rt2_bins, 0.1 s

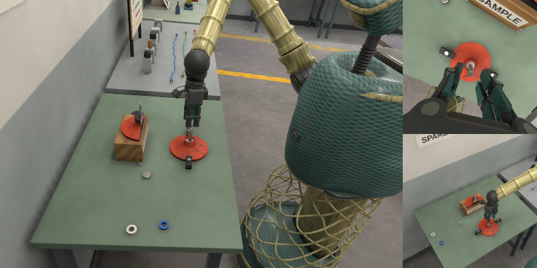R 593 -107 155, 1 0 -100, 0 -100 0, 39. Base. Camera 788 780 790, -21 -76 -61, -98 19 9

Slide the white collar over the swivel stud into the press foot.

0 136 140 132 129 128 128 157 128 128 128
